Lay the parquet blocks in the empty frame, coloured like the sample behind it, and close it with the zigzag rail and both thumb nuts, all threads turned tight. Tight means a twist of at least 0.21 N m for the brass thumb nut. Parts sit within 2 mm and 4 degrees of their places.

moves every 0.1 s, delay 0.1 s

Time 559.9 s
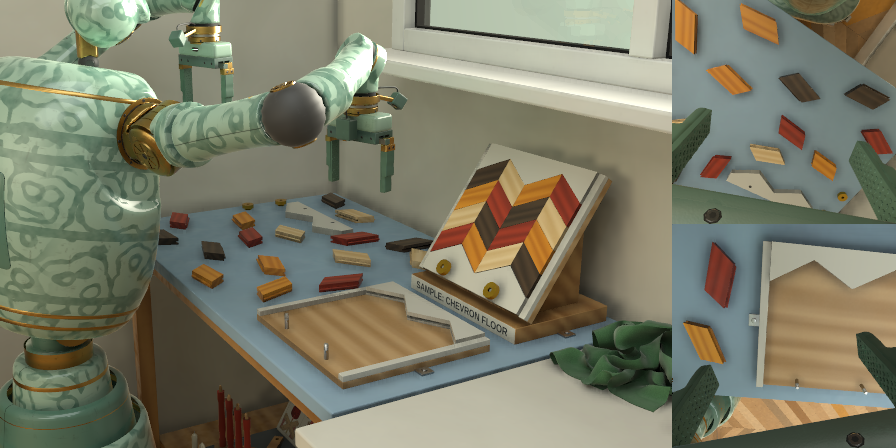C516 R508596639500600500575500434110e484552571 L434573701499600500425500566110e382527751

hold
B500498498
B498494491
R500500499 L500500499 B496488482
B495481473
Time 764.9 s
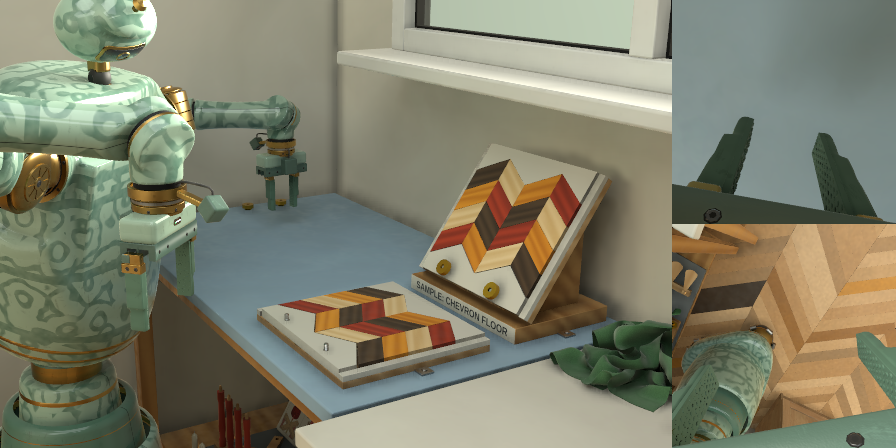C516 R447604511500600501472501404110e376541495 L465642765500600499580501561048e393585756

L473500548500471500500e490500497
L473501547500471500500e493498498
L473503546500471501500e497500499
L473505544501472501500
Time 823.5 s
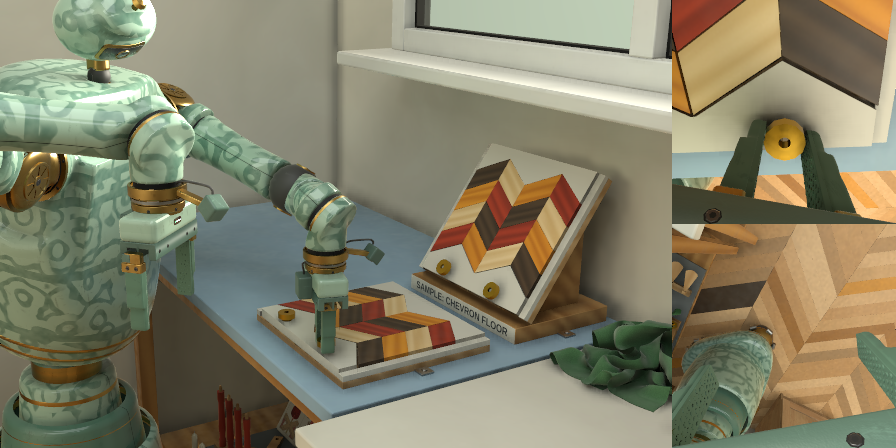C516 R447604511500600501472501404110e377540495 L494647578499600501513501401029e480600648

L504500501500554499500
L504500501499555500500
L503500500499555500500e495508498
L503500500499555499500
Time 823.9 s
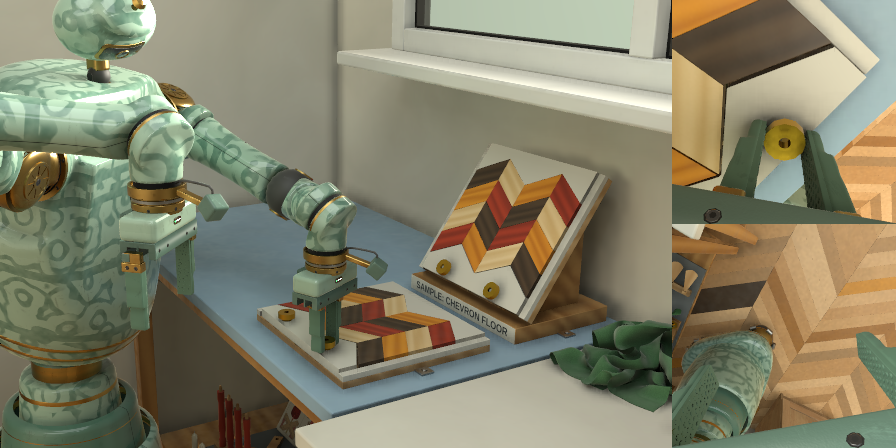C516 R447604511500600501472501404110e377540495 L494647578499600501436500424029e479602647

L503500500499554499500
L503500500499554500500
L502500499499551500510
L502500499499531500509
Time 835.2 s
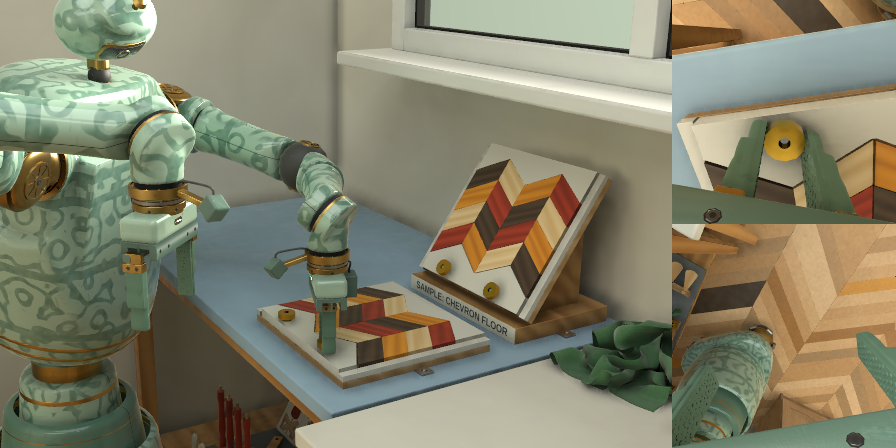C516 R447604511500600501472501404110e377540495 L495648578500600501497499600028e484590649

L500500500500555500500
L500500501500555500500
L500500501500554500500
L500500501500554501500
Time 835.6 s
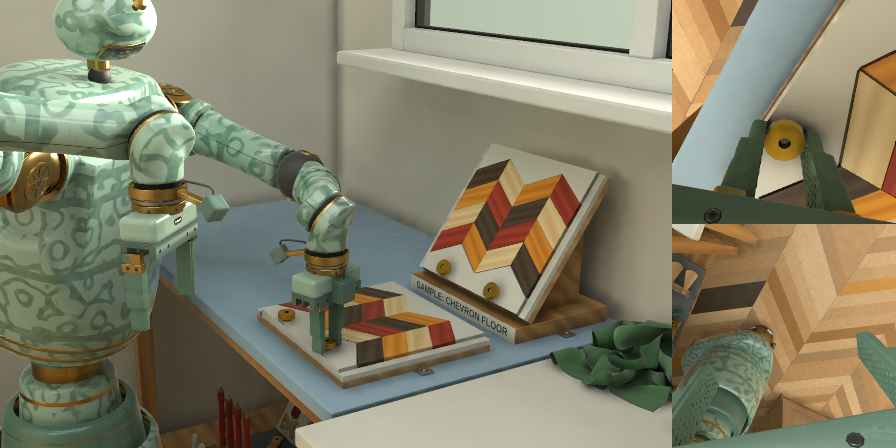C516 R447604511500600501472501404110e376540495 L495648578500600501572500569028e483594649

L500500502500555501500
L501500502500555500500
L501500502500554500500
L501500502500554500500
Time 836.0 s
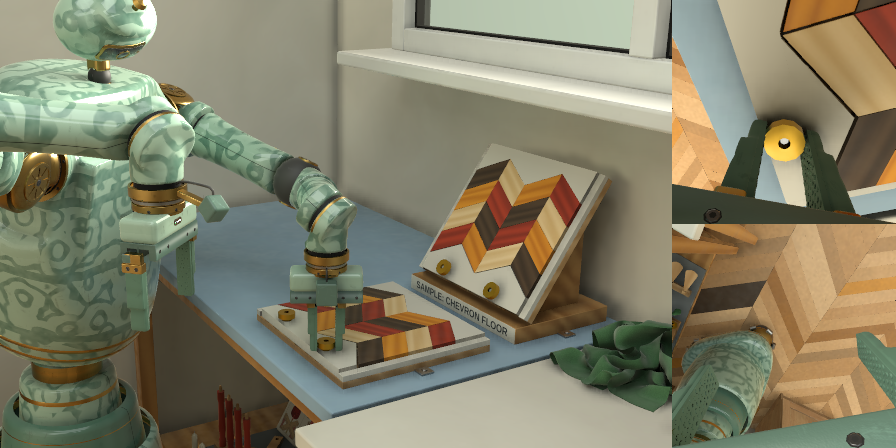C516 R447604511500600501472501404110e376540495 L495648578499600500600501492028e481597648

L502500502500554500500
L502500501500555500500
L501500501500555500500
L501500501499554499500
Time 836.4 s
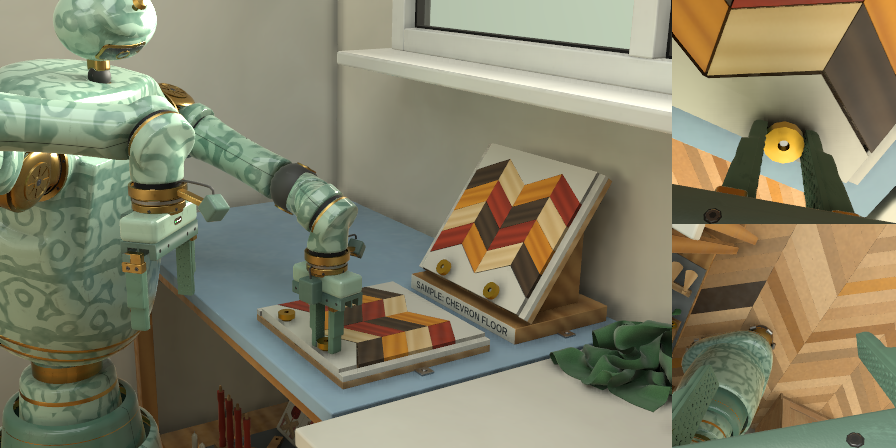C516 R447604511500600501472501404110e377540495 L495648578499600501561501421027e480600648

L501500501499554500500
L501500501499555500500
L501500501499555500500
L501500501500555500500
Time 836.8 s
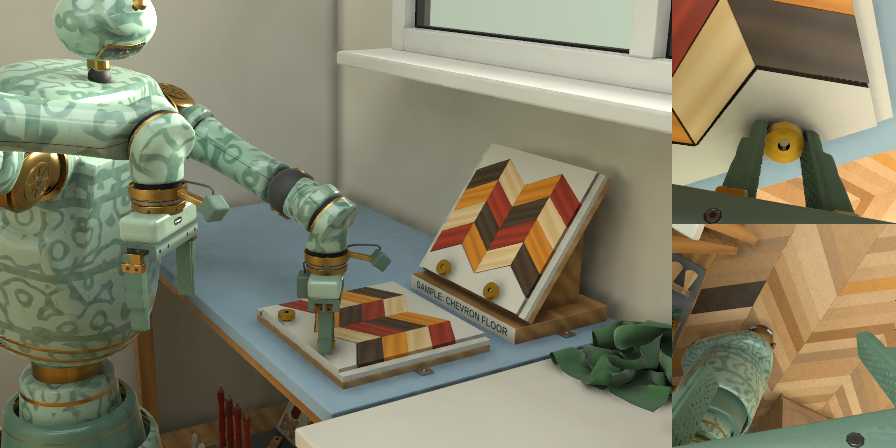C516 R447604511500600501472501404110e377540495 L495648578499600501482501402027e479602647

L501500501499554500500
L501500501499555500500
L501500501500555500500
L501500501500554500500e495506498
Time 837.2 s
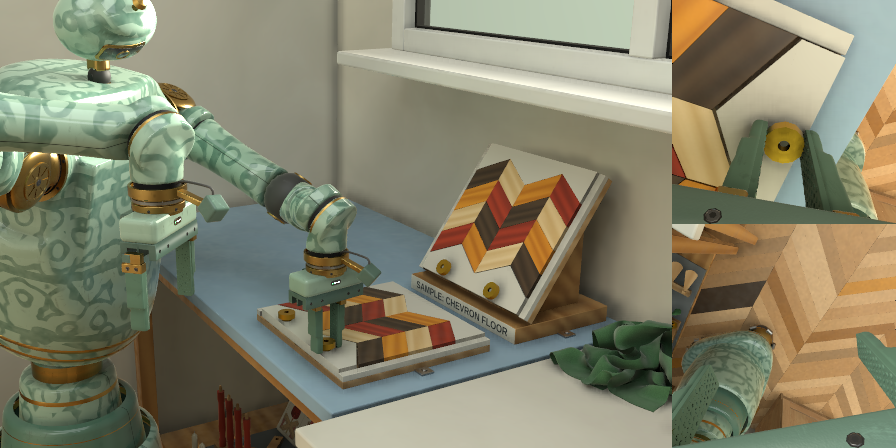C516 R447604511500600501472501404110e376540495 L495648578500600501415500447027e478604647

L501500501500550501511
L501500502500531500500
L501500501500511500500
L500500500
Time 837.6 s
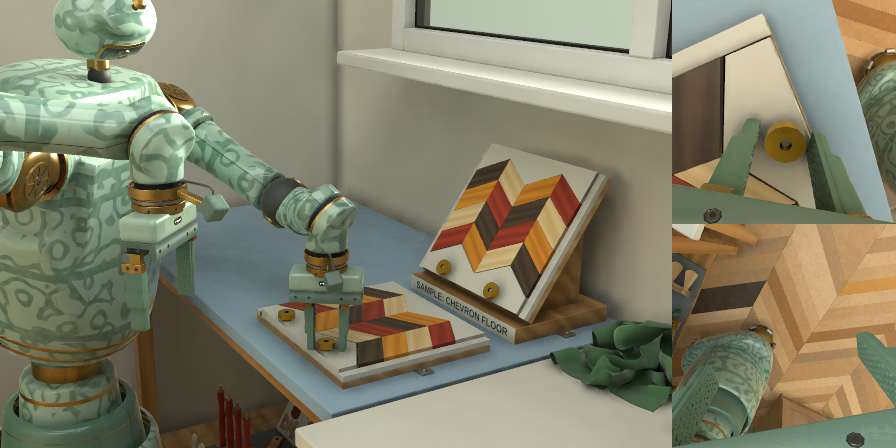C516 R447604511500600501472501404110e377540495 L495648578500600501401500512038e476606646

hold
hold
hold
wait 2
L500499500500477500500
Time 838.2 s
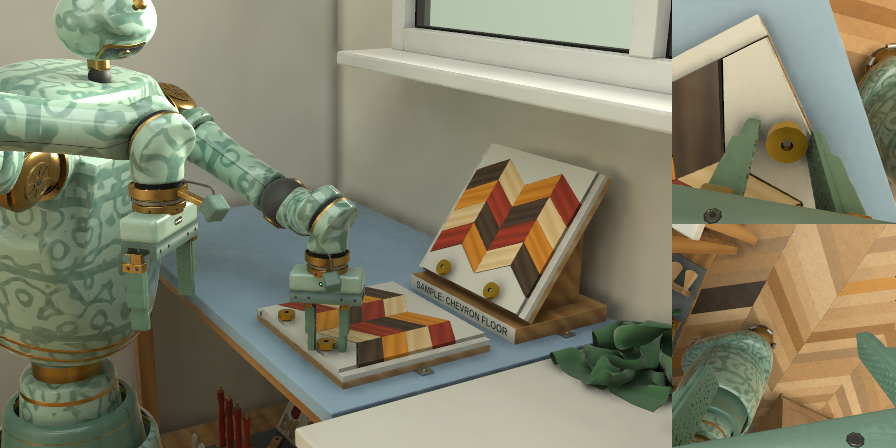C516 R447604511500600501472501404110e377540495 L495648578500600501401500514038e476606646

L500499500500454500500
L499500501500446500500
L499500501500445500500
L500499500500445500500
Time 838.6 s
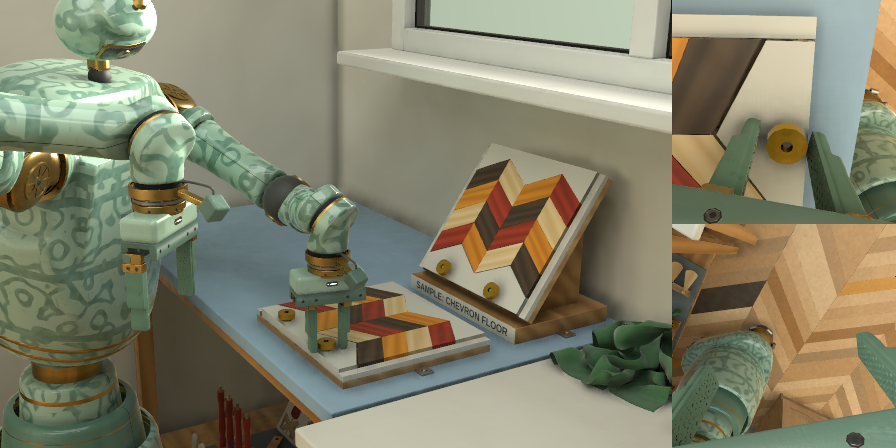C516 R447604511500600501472501404110e377540495 L495648578499600501408500460038e477605647

L500499500500445499500e501497500
L499499500500446499500
L499499500500446500500
L500500501500445500500
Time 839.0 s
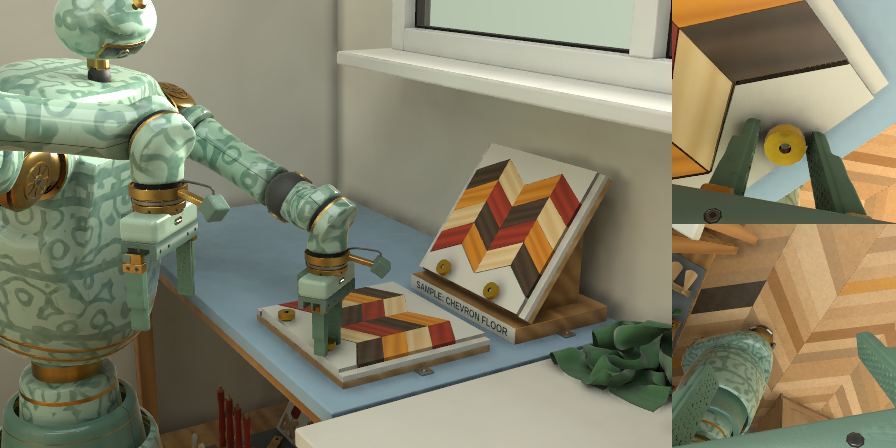C516 R447604511500600501472501404110e377540495 L495648578500600500469500405038e478603647

L500500501500445500500
L500499500500446500500
L499499500500445500500
L499499500500445500500
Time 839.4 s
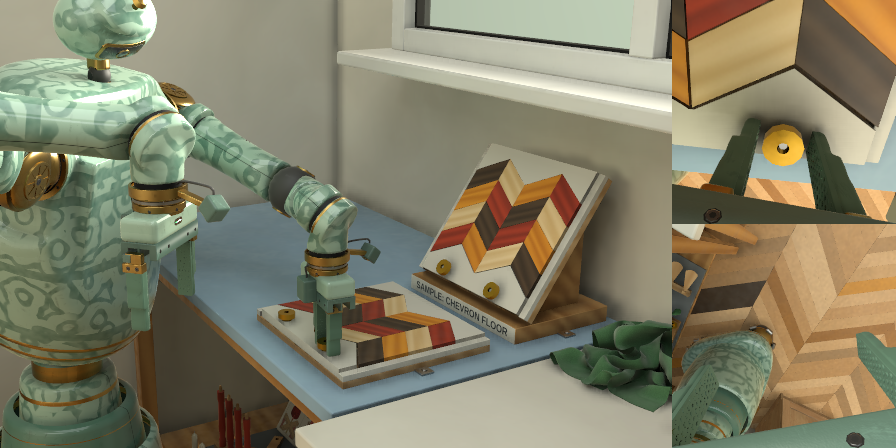C516 R447604511500600501472501404110e377540495 L495648578500600500549500413038e480601648

L500499500500446500500
L500499500500446501500
L500499501500446500500e502497500
L499499500500445500500
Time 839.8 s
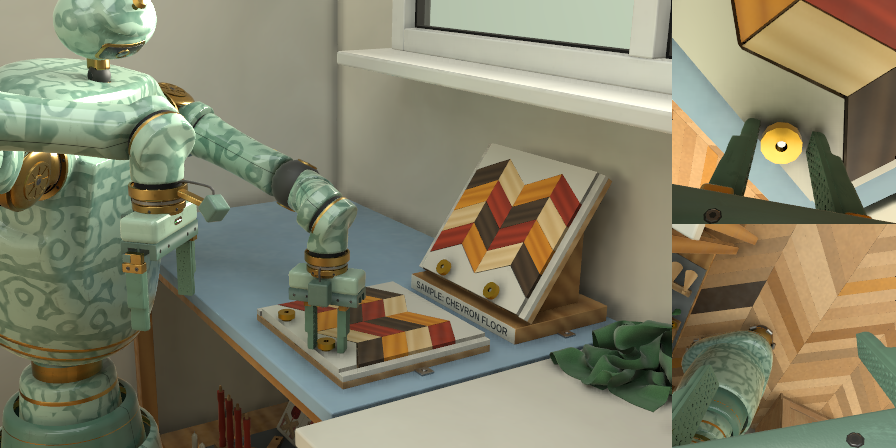C516 R447604511500600501472501404110e377540495 L495648578500600500598500478038e481598648

L499500500500445500500
L500499501500446500500
L500499500500446500500
L499499500500445500500
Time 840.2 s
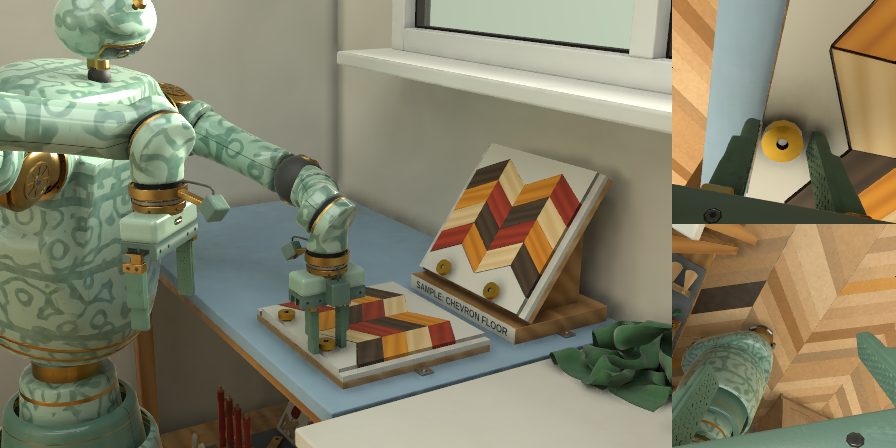C516 R447604511500600501472501404110e377540495 L495648578500600500581500558038e482595649

L499499500500445500500
L500499501500445500500
L500499501500445500500
L499499500500446500500
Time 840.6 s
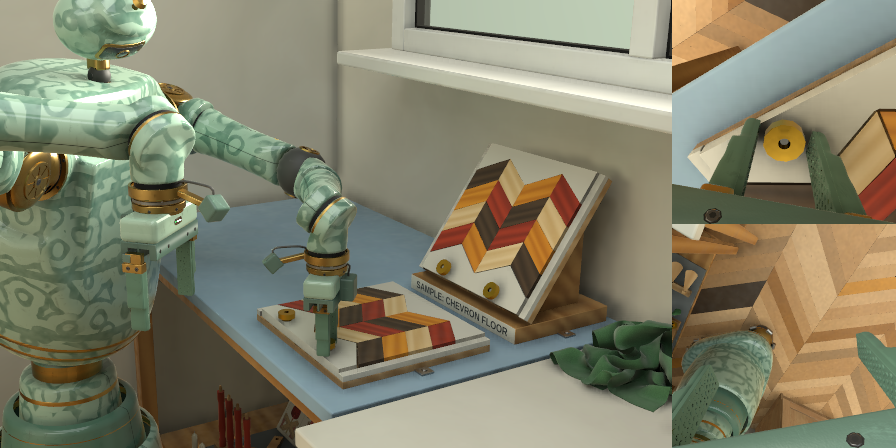C516 R447604511500600501472501404110e377540495 L495648578500600501511499599038e484592649

L499499500500449500481
L500499500500468500500
hold
hold
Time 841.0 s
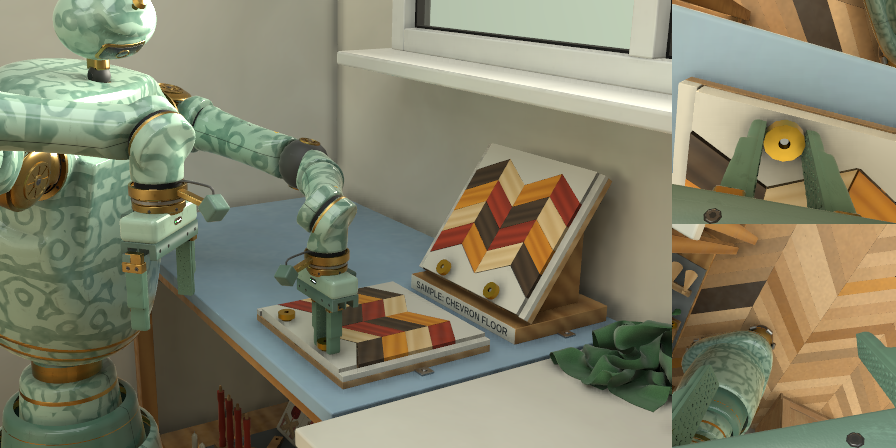C516 R447604511500600501472501404110e377540495 L495648578499600501445499584029e484588649

hold
hold
L500500500499523500500
L500500500499546500500
L500500500500553500500
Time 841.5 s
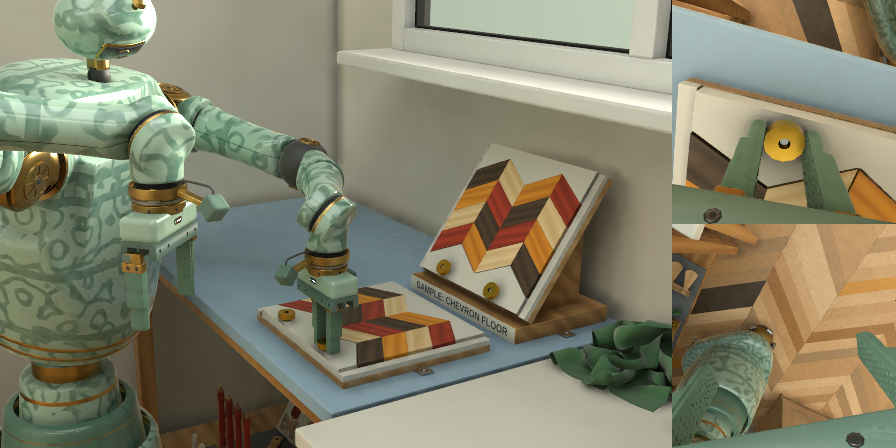C516 R447604511500600501472501404110e377540495 L495648578499600501456499590029e484589649

L500500500500554500500
L500500500500553500500e496512500
L500500500500553500500
L500500501500553500500
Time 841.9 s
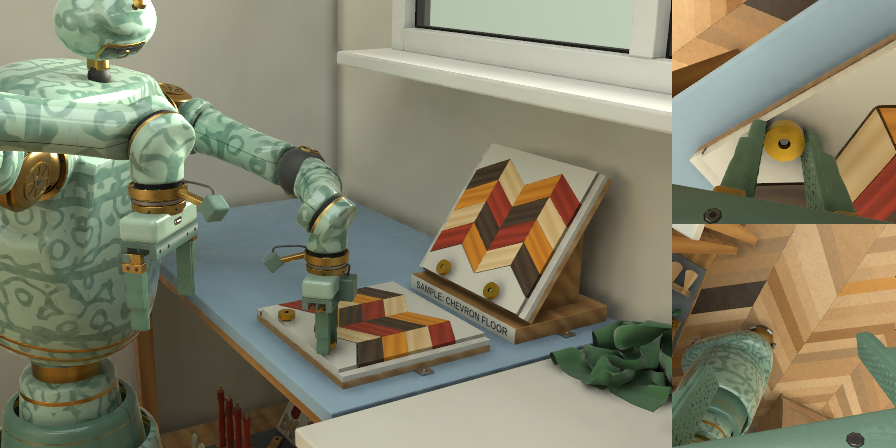C516 R447604511500600501472501404110e377540495 L495648578500600501535499594029e483593649

L500500501499553500500
L501500501500553501500
L501500501500553501500
L501500501500553500500
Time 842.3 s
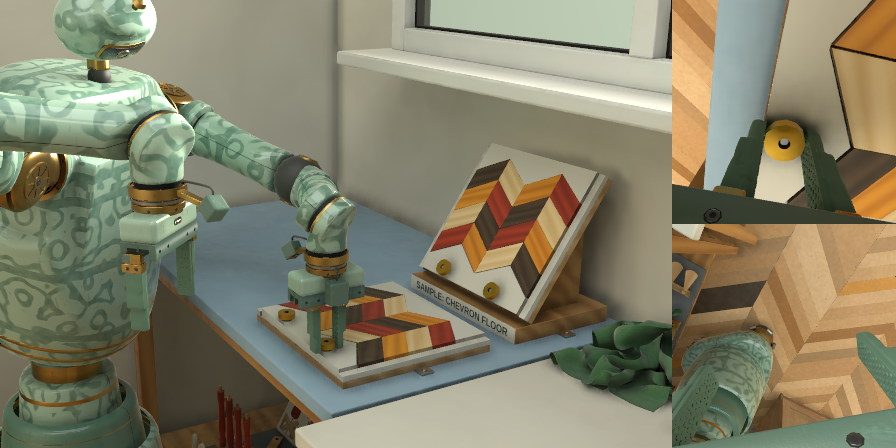C516 R447604511500600501472501404110e376540495 L495648578500600501592500539029e482596648

L501500502500553500500
L501500502500553500500
L502500502500553500500
L502500502500553500500
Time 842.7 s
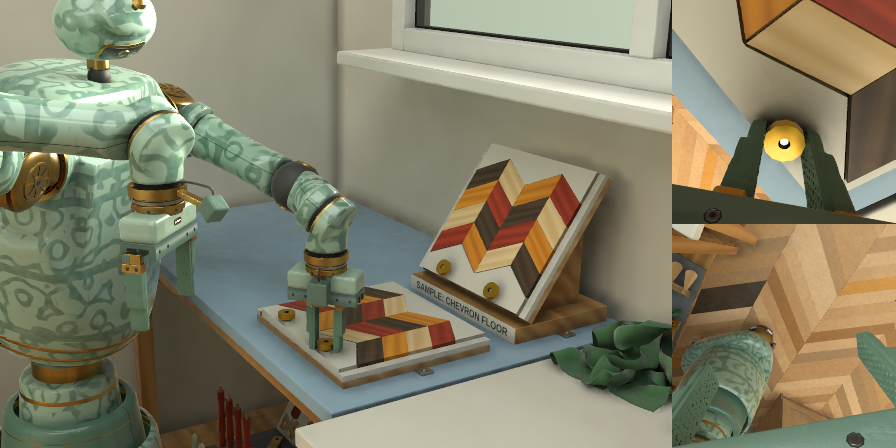C516 R447604511500600501472501404110e376540495 L495648578499600500592501460029e481599648

L502500502500553500500
L502500501500553499500
L502500501500553499500
L502500501500553500500
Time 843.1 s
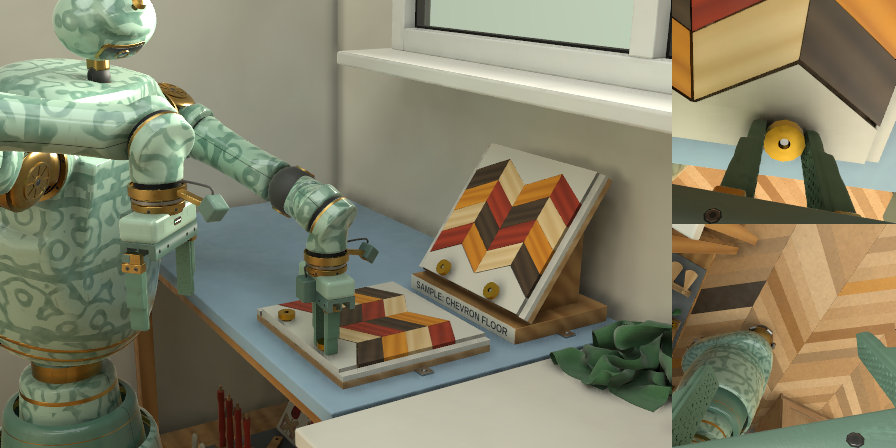C516 R447604511500600501472501404110e377540495 L494648578499600501534501406029e479601647

L503500501500553500500
L503500501499553499500
L503500501499549499500
L502500501499530500500
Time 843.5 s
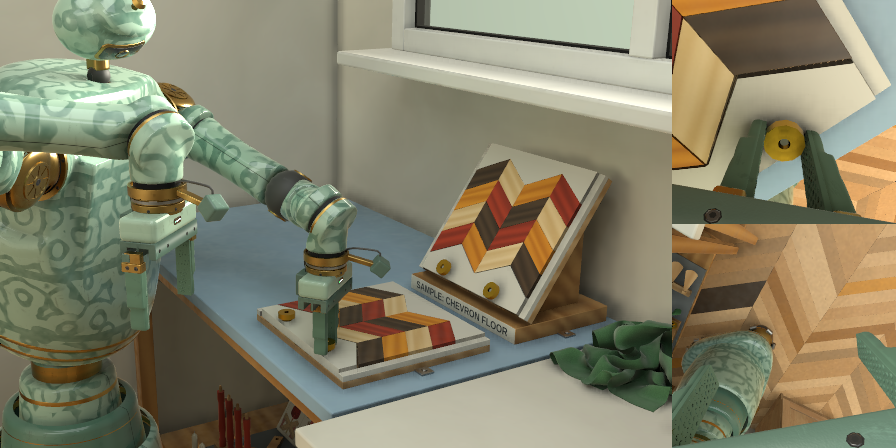C516 R447604511500600501472501404110e377540495 L495648578499600501447500415029e478603647

L501500501500512500500
hold
hold
L501500502500504500500
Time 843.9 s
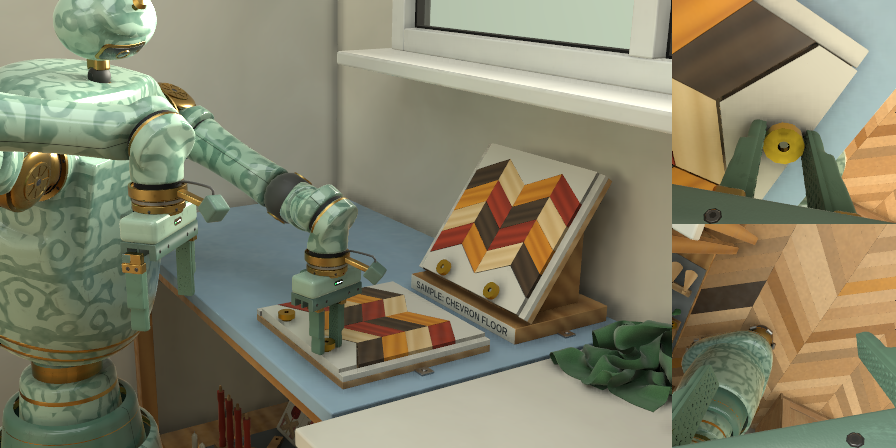C516 R447604511500600501472501404110e377540495 L495648578499600500432500426029e478604647

L501500502500508500500
L501500502501506499500
hold
hold
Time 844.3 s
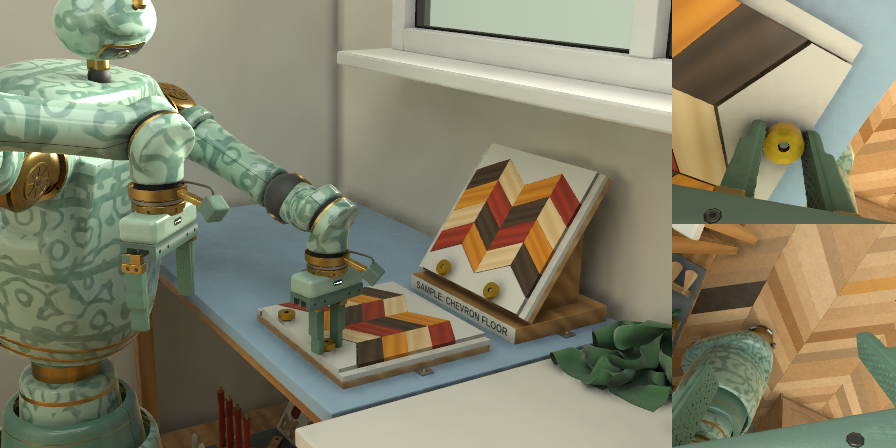C516 R447604511500600501472501404110e377540495 L495648578499600500427500432029e478604647

L501500502500520500500
L501500502500537500500
L501500502500527500500
hold
